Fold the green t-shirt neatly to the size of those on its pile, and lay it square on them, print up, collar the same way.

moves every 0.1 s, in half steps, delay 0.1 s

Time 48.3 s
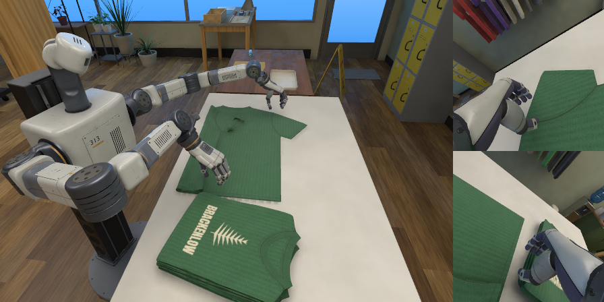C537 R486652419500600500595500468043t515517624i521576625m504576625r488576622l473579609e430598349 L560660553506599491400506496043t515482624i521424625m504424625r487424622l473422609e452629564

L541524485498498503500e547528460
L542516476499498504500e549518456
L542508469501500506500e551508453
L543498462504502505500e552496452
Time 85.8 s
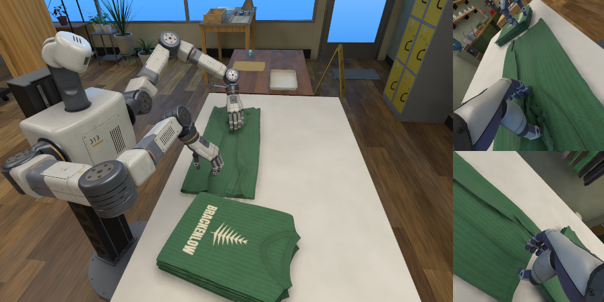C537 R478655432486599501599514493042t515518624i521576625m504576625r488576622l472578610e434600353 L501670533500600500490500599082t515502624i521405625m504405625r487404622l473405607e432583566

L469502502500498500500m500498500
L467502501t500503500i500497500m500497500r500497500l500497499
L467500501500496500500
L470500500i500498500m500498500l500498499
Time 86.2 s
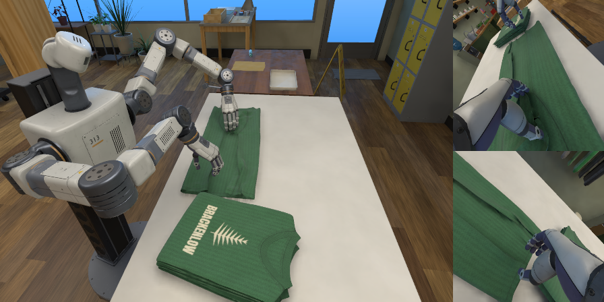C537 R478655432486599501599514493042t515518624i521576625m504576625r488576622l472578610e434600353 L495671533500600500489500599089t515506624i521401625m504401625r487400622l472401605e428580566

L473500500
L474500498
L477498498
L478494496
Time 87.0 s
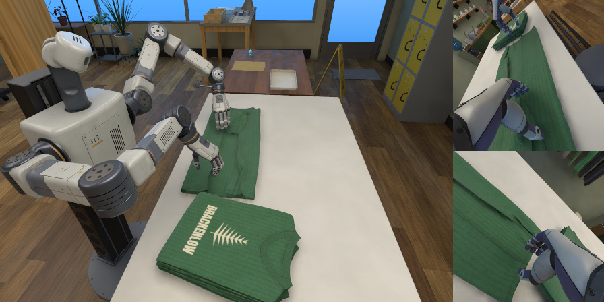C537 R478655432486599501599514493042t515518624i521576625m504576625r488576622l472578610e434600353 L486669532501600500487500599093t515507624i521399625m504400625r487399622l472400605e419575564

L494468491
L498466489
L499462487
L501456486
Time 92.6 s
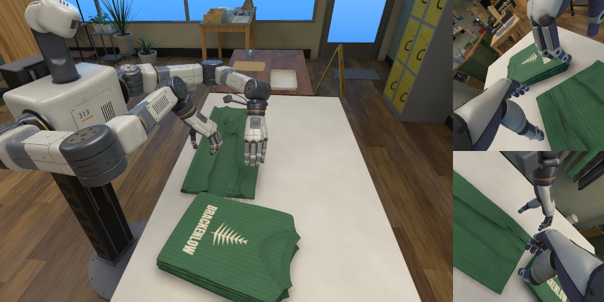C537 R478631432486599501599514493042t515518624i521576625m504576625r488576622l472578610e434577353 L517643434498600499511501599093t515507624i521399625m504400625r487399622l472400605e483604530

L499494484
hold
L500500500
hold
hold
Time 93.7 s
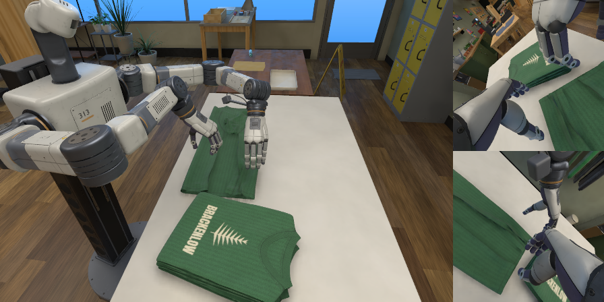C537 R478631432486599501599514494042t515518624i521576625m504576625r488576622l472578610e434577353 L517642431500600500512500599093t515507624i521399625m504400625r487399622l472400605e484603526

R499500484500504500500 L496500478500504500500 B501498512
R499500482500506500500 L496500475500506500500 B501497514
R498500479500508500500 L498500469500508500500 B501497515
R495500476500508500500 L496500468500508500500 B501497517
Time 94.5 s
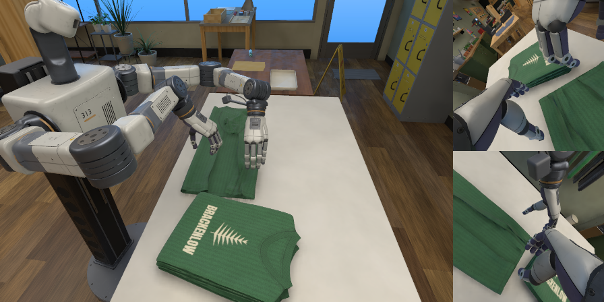C537 R477631432486599501599514494042t515518624i521576625m504576625r488576622l472578610e440577352 L517642431500600500512500599093t515507624i521399625m504400625r487399622l472400605e481604524

R498500469502510501500 L497502456500510500500 B501496524
R495500469500510500500 L494500454500510500500 B501496524
R495500469500510500500 L496500455500510500500 B500496524
R496500468499510502500 L494498454500510500500 B500496524
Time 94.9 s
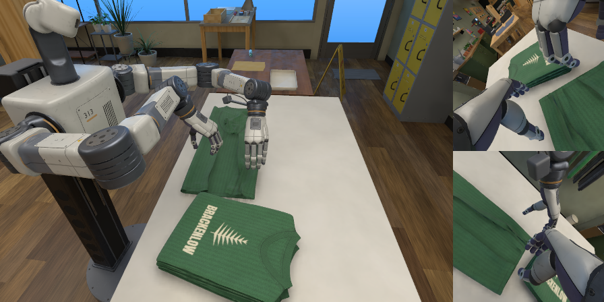C537 R478631432486599501599514494042t515518624i521576625m504576625r488576622l472578610e444577351 L517642431500600500512500599093t515507624i521399625m504400625r487399622l472400605e478604522

R496500468499510502500 L494498454500510500500 B501496524
R498500469500512500500 L497500453500510500500 B500495524
R498500469500512500500 L497502456500510500500 B500495523
R494498471500510500500 L495498456500510500500 B501496522
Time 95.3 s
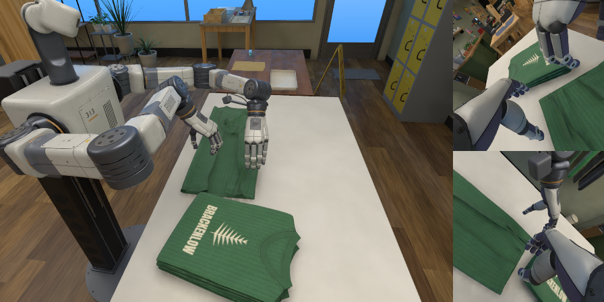C537 R478631432486599501599514493042t515518624i521576625m504576625r488576622l472578610e448577350 L517642431500600500512500599093t515507624i521399625m504400625r487399622l472400605e475604520

R497500470500508500500 L496498458500510500500 B500497522
R499502474500508500500 L498502462500510500500 B499497521
R498500476500508500500 L497500466498508499500 B500496520
R498500476500508500500 L497500466500508500500 B500496518
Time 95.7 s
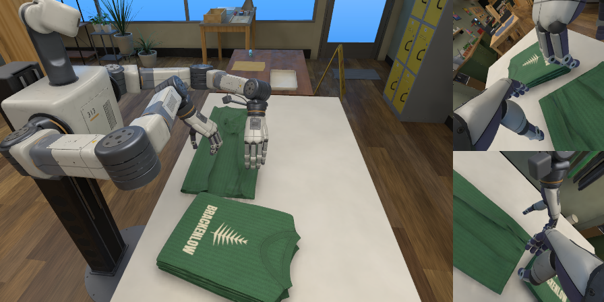C537 R478631432486599501599514494042t515518624i521576625m504576625r488576622l472578610e452577350 L517642431500600500512500599093t515507624i521399625m504400625r487399622l472400605e472604517

R499500477500508500500 L499500467500508500500 B500497516
R500500480500506500500 L498500472500506500500 B500498514
R499500484500506500500 L499500477500504500500 B500498512
R498500489 L499500482500504500500 B500498510
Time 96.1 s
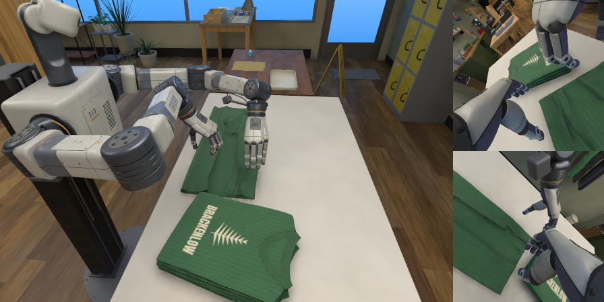C537 R478631432486599501599514494042t515518624i521576625m504576625r488576622l472578610e455577349 L517642431500600500512500599093t515507624i521399625m504400625r487399622l472400605e470604515

R500500490500504500500 L499500484 B500499508
R500500490 L499500487500502500500 B500499506
L500500493500502500500 B500499504
hold
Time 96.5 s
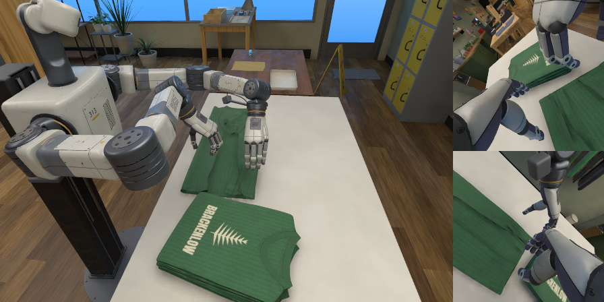C537 R478631432486599501599514493042t515518624i521576625m504576625r488576622l472578610e456577349 L517642431500600500512500599093t515507624i521399625m504400625r487399622l472400605e469603514

hold
R500500500
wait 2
R492510501500490497500 L498508496t500497501i499502501m500501500r501501500l500501500
R483520503500478497500 L496514495t501491502i499505501m500502500r501503500l500503501
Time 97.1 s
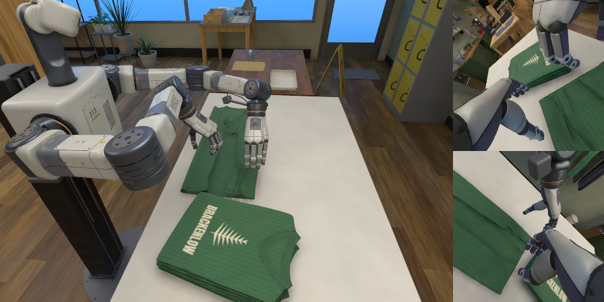C537 R478631432486599501599514494042t515518624i521576625m504576625r488576622l472578610e457577349 L517642431500600500512500599093t515507624i521399625m504400625r487399622l472400605e469603514

R479526502501472496500 L495520494500502500500t500497500i500502500m500501500r500503500l500502501
R482526501501472496500 L495518494t500493501i500504500m500502500r500504500l500501500
R482526501501472496500 L495518494500502500500t500501499i500502499m500504500
R482526501501472496500 L495518494i500501500m500501500r500504500l500501500
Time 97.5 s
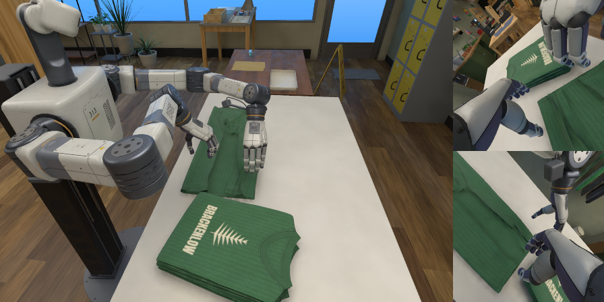C537 R474636432489599499599511512042t515518624i521576625m504576625r488576622l472578610e456580346 L516646429500600500513500599082t515500626i521404626m504402625r488403622l473406607e469605513

R482526501501474496500 L495518494500502500500t500494500i500503500m500503500
R484526501501474496500 L495518494t500498499i500504500m500505500r500504500l499499500
R484526501502474497500 L496518495
R484524501502474497500 L496520495t500499499i500503500m500505500r500504500l499500500
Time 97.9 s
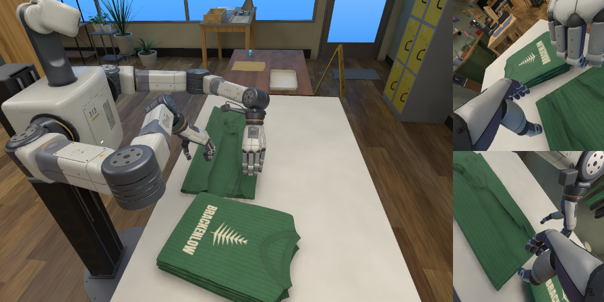C537 R471642433492600497595508530042t515518624i521576625m504576625r488576622l472578610e455583343 L515649428500600500514500599075t515497625i521408626m504407625r488407621l473408608e468607513

R484524501501474498500 L496518495500502500500t500496500i500501500m500501500
R486524502500474497500 L495518494t500489501i500505500m500503500r500503500l500502501
R487526501502474497500 L496518495t500497500i500501500m500501500
R487526501502474497500 L496518495t500492500i500504500m500503500r500503500l500503501
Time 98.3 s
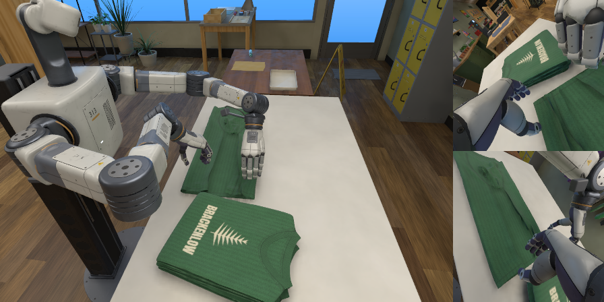C537 R468646433494600497589507545042t515518624i521576625m504576625r488576622l472578610e453587340 L514652427500600500515500599068t515493625i521411626m504409625r488411621l472409609e468609512

R488526499502474497500 L496518495t500500499i500501500m500501500
R488526499501474498500 L496518495t500493500i500505500m500503500r500503500l500503500
R490524500502476497500 L497518498t500501500i501500500m500501500
R490524500501476498500 L497518498t500493500i500503500m500503500r500503500l500502500
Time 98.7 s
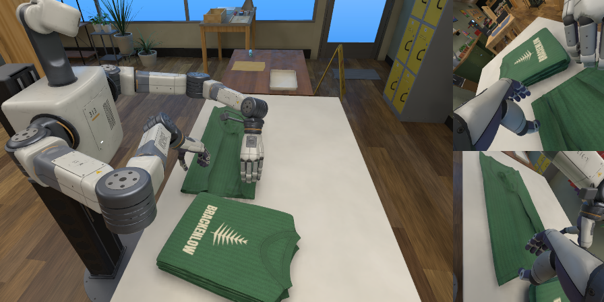C537 R466652433497600497578504562042t515518624i521576625m504576625r488576622l472578610e452591336 L513656426500600500515500599058t515487624i521415626m504412625r488414621l473413609e468611512

R491526499503476500500 L497518498t500503500m500505500
R493526500503476500500 L498518496t500496500m500501500r500503500l500503500
R494526498502476497500 L498518496t500503500i500503500m500504500
R494524498501476498500 L498518496t500495500i500502500m500501500r500503500l500503500
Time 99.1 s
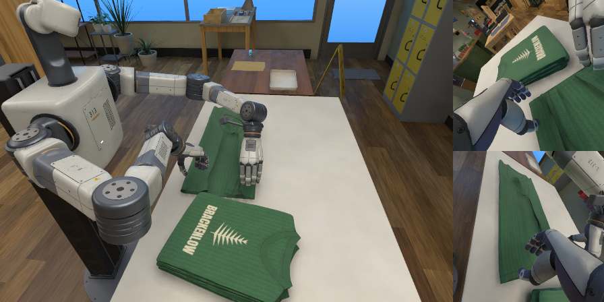C537 R464657433498600498567502574042t515518624i521576625m504576625r488576622l472578610e450594333 L513660426500600500515500599054t515485625i521417626m504416625r488417621l472416609e468612512

R496524499501476498500 L498518499t500501500i500503500m500504500l500501500
R496524499503476500500 L498518499t500494500m500501500r500503500l500502500
R496526499503476500500 L498518499t500501500i500503500m500504500
R496524499503476500500 L498518499498500499500t500495499m500502499r500502500l500502500
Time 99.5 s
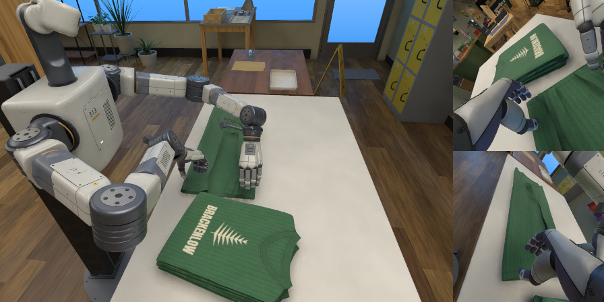C537 R463661433500600499555501583042t515518624i521576625m504576625r488576622l472578610e448596331 L512663425500600500515500599049t515484625i521420626m504419625r488420622l472418609e467614511

R496524499501476498500 L498518499t500501500i500502500m500503500
R497524498501478498500e498498499 L498518499t500495500i500503500m500501500r500502500l500502500
R497526498500478500500e501492498 L498516499t500501500m500503500
R498522499503480500500 L500516497
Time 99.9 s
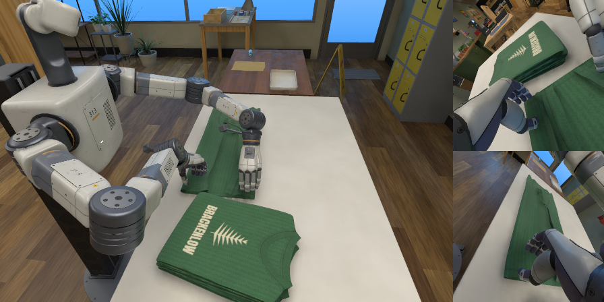C537 R462666433501600500541499591042t515518624i521576625m504576625r488576622l472578610e447597330 L512667425500600499515501599044t515481624i521423626m504422625r488422622l472420609e467616511

R500514500503486500500
R500506500 L500504500
Lt500501500
hold
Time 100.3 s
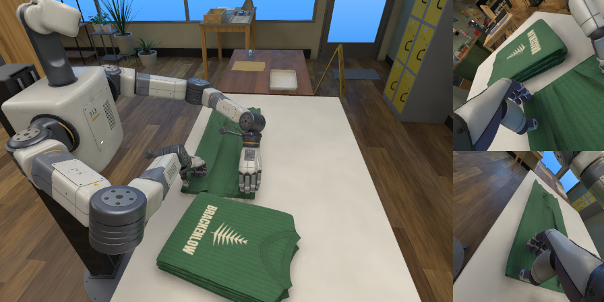C537 R462669432501600502532498595042t515518624i521576625m504576625r488576622l472578610e447596330 L512669425500600499515501599043t515482624i521424626m504424625r488423622l472421609e467617511

L500500500499500502500
hold
hold
R500504500 L500504500
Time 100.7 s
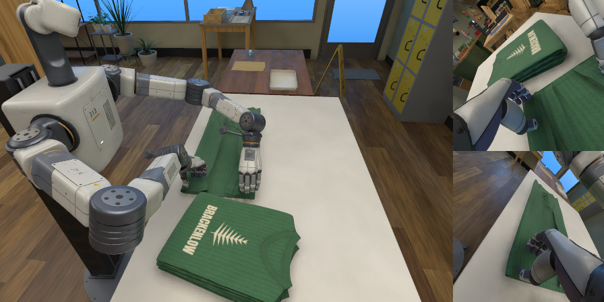C537 R462669432501600502532498595042t515518624i521576625m504576625r488576622l472578610e447596330 L512669425499600499515501599044t515483624i521424626m504424625r488423622l472421609e467617511

R500512500 L500512500
R500518500 L500520500
R500520500 L500520500
R500518500 L500518500
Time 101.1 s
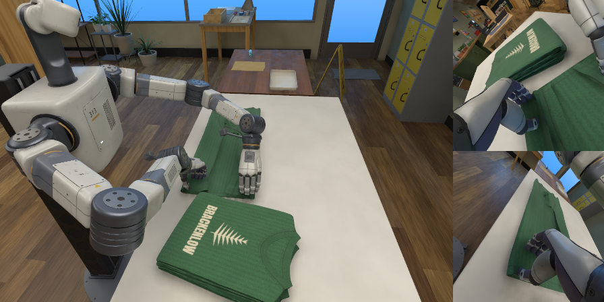C537 R462671432501600502532498595042t515518624i521576625m504576625r488576622l472578610e447598330 L512671425499600499515501599043t515483624i521424626m504424625r488423622l472421609e467618510

R500514500 L500514500
R500512500 L500512500
R500510500 L500510500
R500510500499500502500m500501500 L500510500
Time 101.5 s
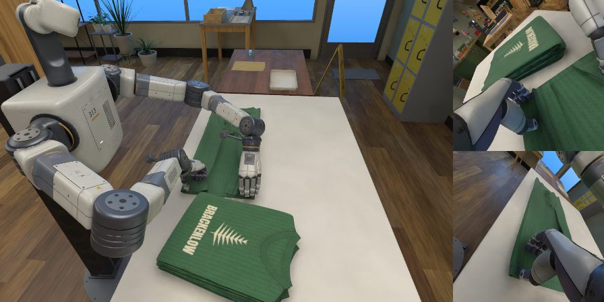C537 R462673432501600502532498595043t515517624i521576625m504576625r488576622l472578610e448600330 L512673425500600499515501599044t515483624i521424626m504424625r488423622l472421609e466619510

Li501499499
R501508498i500501500 Lt500499500
hold
L500510500m500499501
Li500499501
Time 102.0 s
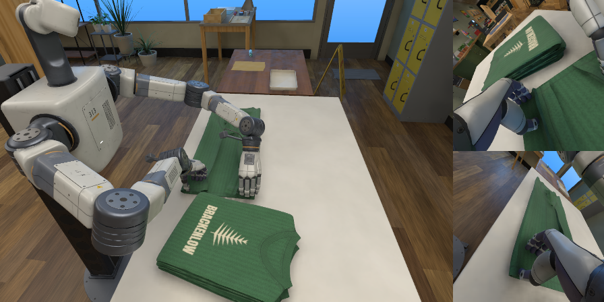C537 R462673433500600501532499595043t515517624i521576625m504576625r488576622l472578610e448599331 L512673425500600499515501599044t515483624i521424625m504424625r488423622l472421609e466620510

R501506498
Rt501500501m499501501 Lt500498501
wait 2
Rm500501500
Rt501502500i500499500m500499500r500499500l500499499 Lt500497499i500501500m500502500r500502500l500502500
R501508498t501506499i500498500m501498499r500494500l500494499 L500510500t500493499i500502500r500507500l500507500
Rt501512498i500495499m501497499 Lt501489498i500505499m500503499
Rt501515497i500493499m500496499l500496500 Lt501487498i500506499m500503499
